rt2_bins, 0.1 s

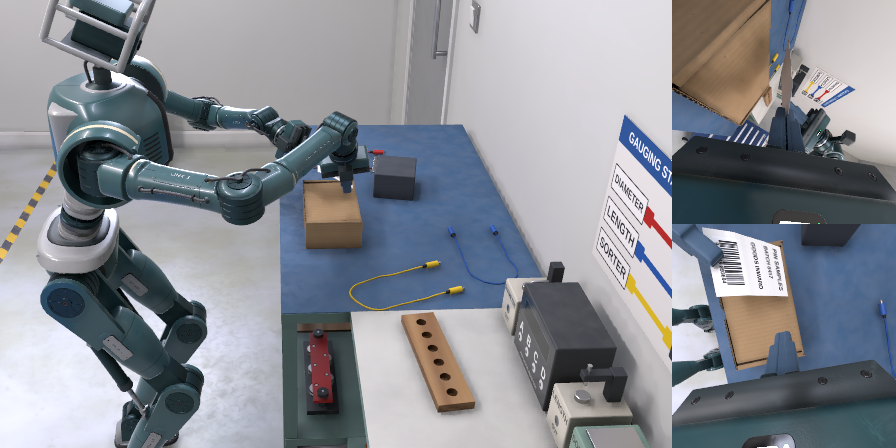R 575 -68 148, 14 40 -90, 99 -2 14, 0. L 516 51 155, 62 -75 -24, 34 -3 94, 0. Base. Camera 370 -1657 1003, 10 85 -51, 99 -10 2

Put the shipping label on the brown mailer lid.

0 128 128 128 128 128 128 254 123 117 128 128 128 132 255 128 128 128
